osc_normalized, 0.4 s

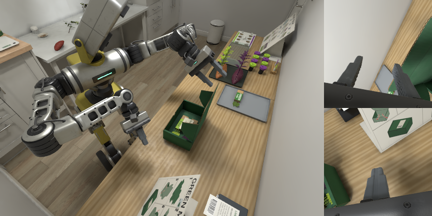R 450 -37 933, 64 -6 -76, -9 -100 0, 0. L 525 278 1149, 78 32 -55, -47 -29 -83, 58. Base. Camera 759 -225 1552, -49 45 -75, 67 74 1

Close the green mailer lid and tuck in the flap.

[0.000, 0.000, 0.000, 0.000, 0.000, 0.000, 1.00, 0.184, 0.015, -0.176, 0.120, -0.027, -0.130, -0.06, 0.000, 0.000, 0.000]
